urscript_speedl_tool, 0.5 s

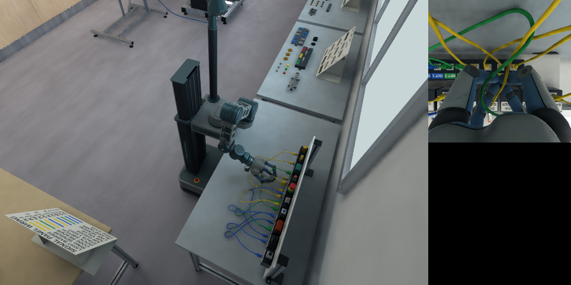R 328 1291 696, 81 42 -40, 58 -64 51, 5, tips 0 -14 151, 10 0 150, 0 11 150, -11 0 150. Base. Camera 1385, -1 81 59, 100 1 0

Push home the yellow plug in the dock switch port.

speedl(in_tool([0.023, -0.038, -0.142, 0.00, 0.00, 0.00]), a=5)
rq_move(169)
set_thumb([0.000, -0.034, 0.009])
set_index([0.046, 0.000, 0.014])
set_middle([0.000, 0.047, 0.015])
set_ring([-0.046, 0.000, 0.014])
set_base([0.000, 0.000, 0.000])
